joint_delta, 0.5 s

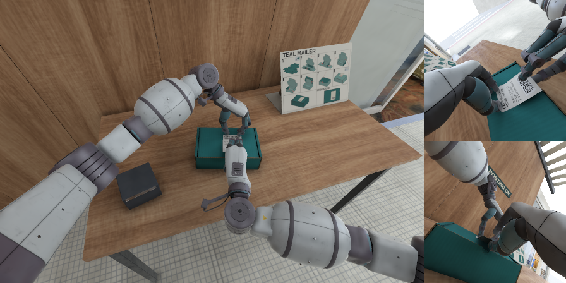R joints 55 39 -79 121 -56 -81 93, 642 -53 914, 85 -5 -52, 52 -4 85, 9, tips 22 37 153, 23 80 155, 9 54 93. L joints 77 18 -52 76 80 -79 -45, 752 -60 900, -7 -1 -100, -1 100 -1, 30, tips 22 -33 154, 30 -82 155, 6 -84 155. Torso joints 487. Base. Head 2 48. Camera 187 4 1451, 68 3 -74, 4 -100 0

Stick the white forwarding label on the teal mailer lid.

R514505504531520488475500t499499500i500500500m500500499 L502495494486498495498505t499499500i500501500m500488505 T498 B500500500
